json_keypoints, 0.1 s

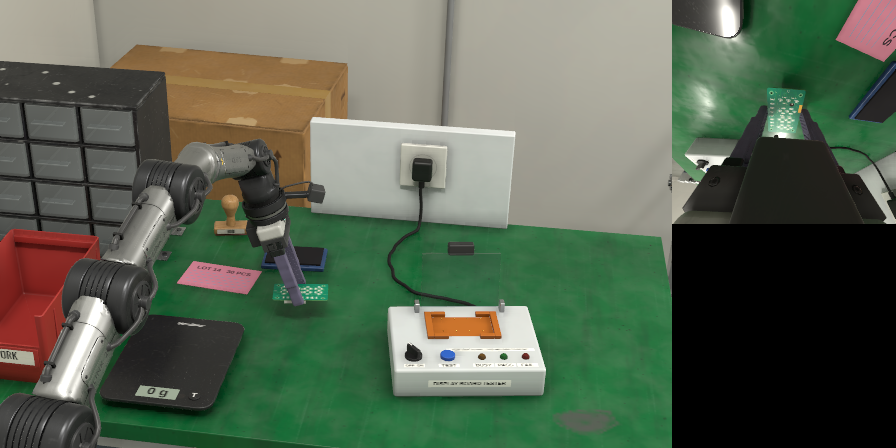R 635 -144 50, 4 -30 -95, 99 14 0, 47. Camera -858 -457 1016, 86 14 -49, 17 -99 0
{"arm": {"points": [629.6, -108.3, 164.9, 601.6, -148.6, 50.4, 668.2, -139.2, 50.5]}}

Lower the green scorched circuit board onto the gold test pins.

{"arm": {"points": [599.8, -145.9, 189.3, 573.9, -186.0, 74.8, 636.2, -176.8, 74.8]}}
